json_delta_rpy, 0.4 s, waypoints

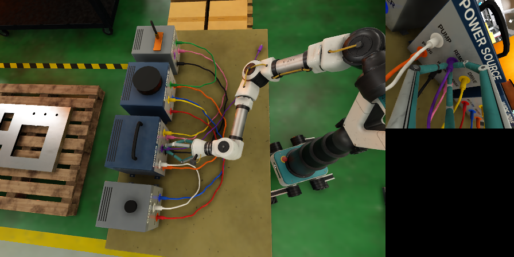R 740 -196 117, 85 -36 -38, -19 -89 42, 12, tips 0 -11 198, 12 8 197, -9 5 198. Base. Camera 580 96 1089, 2 -34 -94, -96 27 -12

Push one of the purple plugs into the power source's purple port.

{"arm": {"position": {"x": 14.4, "y": -5.8, "z": 1.8}, "grip": 0.09, "thumb": {"thumb_x": 0.0, "thumb_y": 20.5, "thumb_z": -7.8}, "index": {"index_x": -25.9, "index_y": -15.9, "index_z": -11.6}, "middle": {"middle_x": 26.1, "middle_y": -14.4, "middle_z": -12.8}}, "base": {"forward": -0.2, "left": 0.1, "turn_left": 0.0}}
